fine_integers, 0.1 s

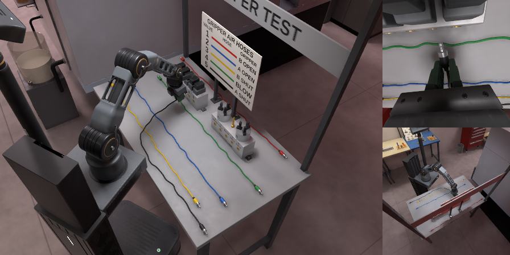R 597 -22 95, 17 -6 -98, -39 -92 -1, 15. Base. Camera -436 -671 1227, 58 33 -75, 49 -87 0
59657,-2214,9536,30423,-6168,2848,1544,0,0,0

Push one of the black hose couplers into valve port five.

59139,-4635,7389,29987,-7579,2751,22,-5,0,6
